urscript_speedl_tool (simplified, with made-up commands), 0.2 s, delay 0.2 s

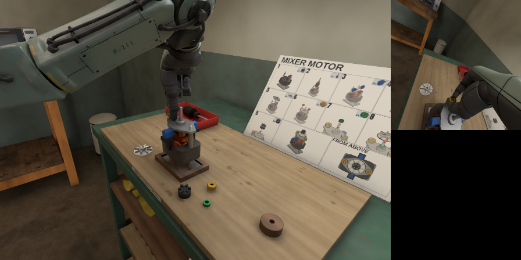R -53 191 509, 0 100 0, -16 0 99, 6, tips 19 39 149, 21 73 150, 9 54 76, -13 52 67. Camera 350, 1 43 90, 100 -2 0

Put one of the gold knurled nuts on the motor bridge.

speedl(in_tool([0.003, -0.004, 0.000, 0.01, 0.01, 1.47]), a=5)
rq_move(255)
set_thumb([0.005, 0.005, -0.005])
set_index([0.000, 0.006, 0.001])
set_middle([0.000, 0.000, 0.000])
set_ring([0.000, 0.000, 0.000])
